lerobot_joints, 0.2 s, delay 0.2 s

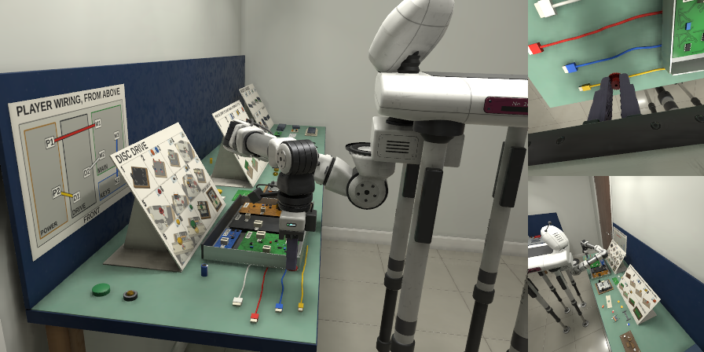R joints 1 106 -73 125 -67 94 124, 389 333 888, 0 0 -100, 7 -100 0, 11. Torso joints 480. Base. Camera 285 1098 1312, 20 -93 -30, -97 -22 2
{"j1.pos": 0.7, "j2.pos": 106.5, "j3.pos": -72.8, "j4.pos": 125.1, "j5.pos": -66.9, "j6.pos": 93.9, "j7.pos": 123.9, "grip.pos": 10, "t1.pos": 480.4, "forward.pos": 0.0, "left.pos": 0.0, "turn_left.pos": 0.0}

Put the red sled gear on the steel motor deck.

{"j1.pos": 14.1, "j2.pos": 105.6, "j3.pos": -60.3, "j4.pos": 131.7, "j5.pos": -58.3, "j6.pos": 100.2, "j7.pos": 120.8, "grip.pos": 0, "t1.pos": 481.8, "forward.pos": 0.0, "left.pos": 0.0, "turn_left.pos": 0.0}
